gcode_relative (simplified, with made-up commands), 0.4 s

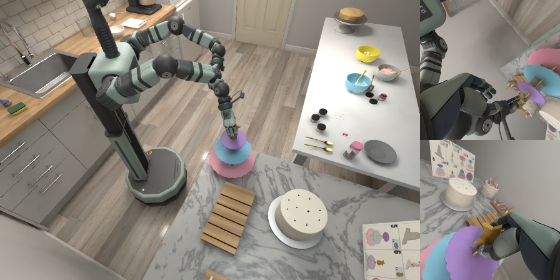R 616 -319 267, 26 -8 -96, -3 -100 7, 26, tips 13 19 104, 17 57 105, 3 57 105, -10 56 102. L 556 -112 358, 45 -81 -38, 90 40 19, 19, tips 13 -23 105, 18 -55 105, 4 -55 105, -11 -56 102. Base. Camera 502 -957 1024, 0 62 -79, 100 -4 -3

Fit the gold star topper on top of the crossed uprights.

T1 G91 G1 X-0.8 Y-1.0 Z-4.9 A4.3 B-4.9 C-0.2 S10.9
T2 G91 G1 X0.2 Y0.3 Z-0.1 A0.0 B0.0 C0.0 S19.8
